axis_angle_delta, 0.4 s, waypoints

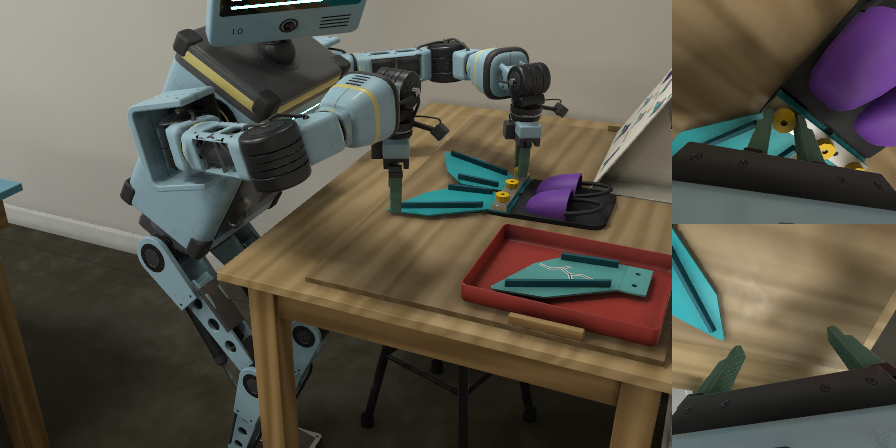R 439 -100 120, -1 0 -100, 43 -90 0, 110. L 587 281 54, 0 0 -100, 46 -89 0, 28. Base. Camera 963 -1298 703, -43 79 -44, 88 47 -3

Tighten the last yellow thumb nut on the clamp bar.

right position: 0.0 -0.1 0.1; rotation: -0.02 -1.00 0.09 0.2; gripper: 10.9
left position: 0.0 0.0 -0.3; rotation: 0.02 -0.01 -1.00 15.0; gripper: 3.8
base: 0.0 0.0 0.0
